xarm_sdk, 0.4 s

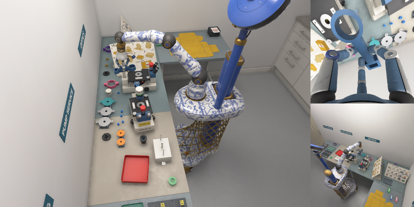R 588 -207 1133, 3 0 -100, 81 58 2, 26, tips 0 -21 146, 21 12 148, -17 8 146. Base. Camera 524 1031 2093, -10 -66 -75, -99 14 0
arm.set_servo_cartesian([588.0, -207.0, 1133.2, 178.8, 1.1, 125.4])
arm.set_gripper_position(158)
arm.move_thumb(0.0, -20.8, 145.9)
arm.move_index(21.1, 12.0, 147.6)
arm.move_middle(-16.9, 7.6, 145.8)
base.move(0.0, 0.0, 0.0)

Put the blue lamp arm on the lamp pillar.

arm.set_servo_cartesian([548.3, -305.8, 1123.7, 172.4, 5.3, 120.4])
arm.set_gripper_position(72)
arm.move_thumb(0.0, -20.4, 145.6)
arm.move_index(16.6, 8.9, 145.6)
arm.move_middle(-15.3, 9.3, 145.6)
base.move(-0.1, 0.0, 0.0)
